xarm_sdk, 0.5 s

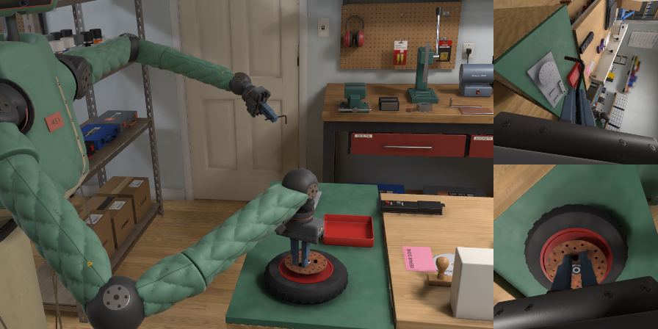R 808 -172 81, 0 0 -100, -90 44 0, 15. L 716 531 252, 63 -60 -48, 28 -40 87, 4. Base. Camera 798 -1341 809, -9 93 -37, 100 9 -4
right.set_servo_cartesian([807.8, -172.2, 81.4, -180.0, 0.3, -115.8])
right.set_gripper_position(113)
left.set_servo_cartesian([716.3, 530.9, 251.7, 118.9, -4.6, 43.8])
left.set_gripper_position(33)
base.move(0.0, 0.0, 0.0)

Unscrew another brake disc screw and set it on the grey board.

right.set_servo_cartesian([808.2, -172.2, 81.8, -180.1, 0.2, -108.8])
right.set_gripper_position(0)
left.set_servo_cartesian([716.8, 531.1, 251.8, 118.9, -4.7, 43.9])
left.set_gripper_position(0)
base.move(0.1, 0.0, 0.0)
